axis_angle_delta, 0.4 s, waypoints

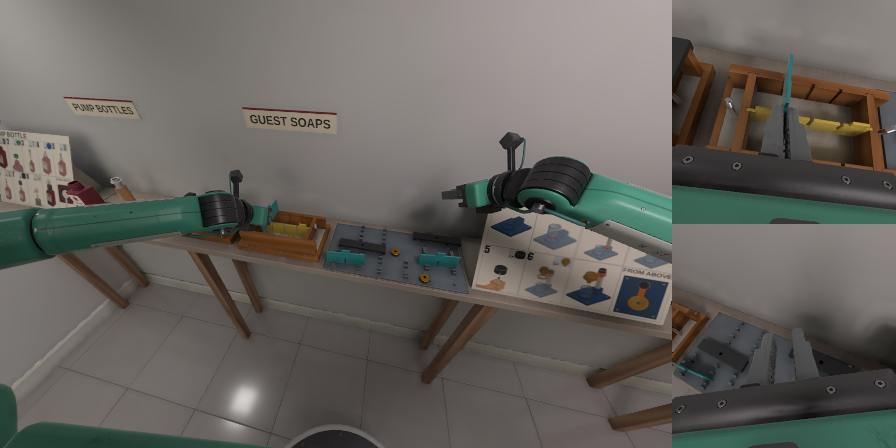R 636 -244 1043, 75 35 -57, 42 -91 0, 18. L 660 264 926, 76 -11 -64, -14 -99 0, 3. Base. Camera 139 7 1350, 76 6 -65, 8 -100 0

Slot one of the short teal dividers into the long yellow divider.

right position: 0.0 0.0 0.0
left position: 0.1 0.0 -0.8; rotation: 0.55 0.82 0.18 0.5; gripper: 0.0
base: 0.0 0.0 0.0
